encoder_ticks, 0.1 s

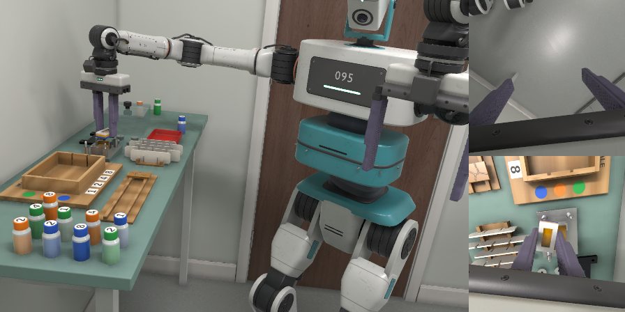R joints 89 69 -80 71 -93 99 -22, 474 -533 85, 0 1 -100, 40 -91 -1, 32. L joints -35 134 48 95 125 -90 35, 445 294 229, 0 0 -100, 0 100 0, 128. Torso joints 326. Base. Camera 1091 481 457, -71 -61 -34, -67 73 9
3059,2838,1138,2861,992,3170,1798,32,1649,3572,2591,3133,3467,1027,2450,128,326,0,0,2048

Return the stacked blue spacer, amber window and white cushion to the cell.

3052,2839,1137,2803,980,3158,1587,28,1649,3572,2591,3133,3467,1027,2450,128,326,0,0,2048
